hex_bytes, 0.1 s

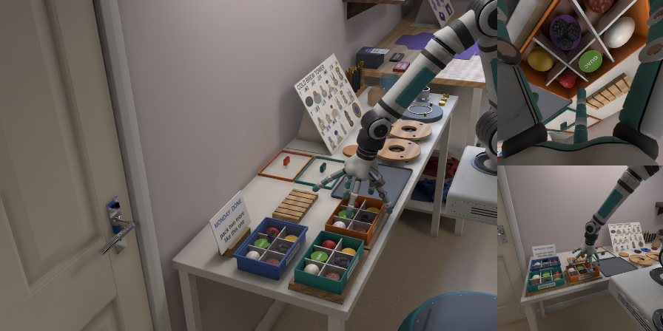R 261 905 1466, -24 97 4, -81 -22 55, 158, tips 0 -119 127, 112 -36 129, 69 95 129, -13 22 155, -87 -28 146. Base. Camera 988, -3 47 88, 100 6 0

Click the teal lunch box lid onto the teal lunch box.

7FE7E2860800800800006800800800800800800800800800800800800800800800800800800
